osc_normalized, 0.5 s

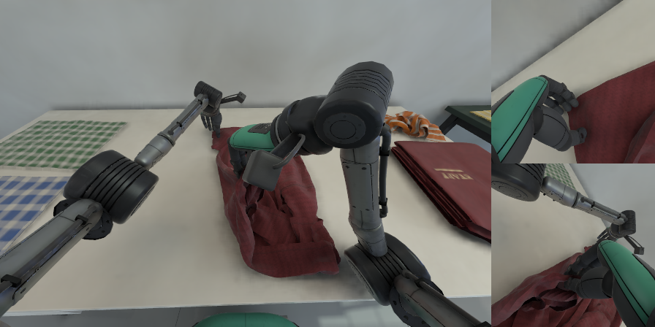R 412 1 944, 7 7 -100, 69 72 10, 0, tips 15 42 125, 22 55 127, 2 50 126, -13 47 122, -27 49 109. L 773 118 803, -1 0 -100, -97 -24 1, 36, tips 15 -21 124, 21 -72 125, 4 -73 125, -12 -73 122, -27 -75 109. Base. Head 0 31. Camera 195 0 1196, 70 0 -71, 0 -100 0

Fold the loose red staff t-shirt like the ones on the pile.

[0.000, 0.000, 0.000, 0.000, 0.000, 0.000, 0.99, 0.000, 0.000, 0.000, 0.000, 0.000, 0.000, 0.000, 0.000, 0.000, 0.000, 0.000, 0.000, 0.000, 0.000, 0.000, 0.004, -0.016, -0.058, 0.000, 0.000, 0.000, 0.24, 0.000, 0.000, 0.000, 0.000, 0.000, 0.000, -0.007, 0.003, -0.002, 0.000, 0.000, 0.000, 0.000, 0.000, 0.000, 0.000, 0.000, 0.000, 0.000, 0.000]
